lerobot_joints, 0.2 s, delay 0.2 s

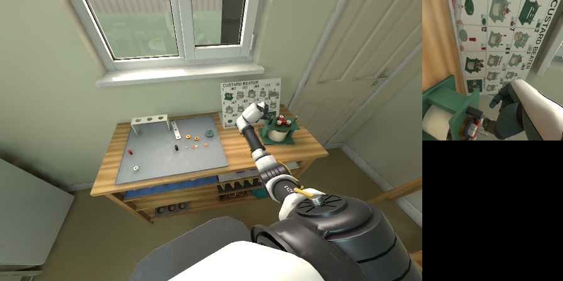R joints 27 27 70 -30 -63 -9, 513 -610 1025, -23 -82 -52, 97 -23 -6, 12, tips 15 27 125, 16 66 125, 6 43 71, -10 41 65, -22 40 57. Torso joints 441. Base. Head -25 48. Camera 64 -39 1542, 60 -28 -74, -42 -91 0
{"j1.pos": 26.6, "j2.pos": 27.4, "j3.pos": 69.6, "j4.pos": -29.6, "j5.pos": -62.7, "j6.pos": -8.7, "grip.pos": 12, "thumb_x.pos": 15.4, "thumb_y.pos": 27.3, "thumb_z.pos": 124.9, "index_x.pos": 15.6, "index_y.pos": 65.7, "index_z.pos": 125.0, "middle_x.pos": 6.4, "middle_y.pos": 42.7, "middle_z.pos": 71.4, "ring_x.pos": -9.8, "ring_y.pos": 40.8, "ring_z.pos": 64.9, "little_x.pos": -22.1, "little_y.pos": 40.0, "little_z.pos": 57.4, "t1.pos": 440.7, "forward.pos": 0.0, "left.pos": 0.0, "turn_left.pos": 0.0, "pan.pos": -25.1, "tilt.pos": 47.9}

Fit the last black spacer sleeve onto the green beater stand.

{"j1.pos": 26.7, "j2.pos": 27.2, "j3.pos": 70.2, "j4.pos": -28.9, "j5.pos": -63.3, "j6.pos": -9.6, "grip.pos": 12, "thumb_x.pos": 15.3, "thumb_y.pos": 27.4, "thumb_z.pos": 124.9, "index_x.pos": 14.7, "index_y.pos": 64.6, "index_z.pos": 124.9, "middle_x.pos": 6.5, "middle_y.pos": 43.5, "middle_z.pos": 74.5, "ring_x.pos": -9.8, "ring_y.pos": 40.7, "ring_z.pos": 65.7, "little_x.pos": -21.0, "little_y.pos": 39.9, "little_z.pos": 59.0, "t1.pos": 440.7, "forward.pos": -0.1, "left.pos": -0.1, "turn_left.pos": 0.0, "pan.pos": -25.1, "tilt.pos": 47.9}
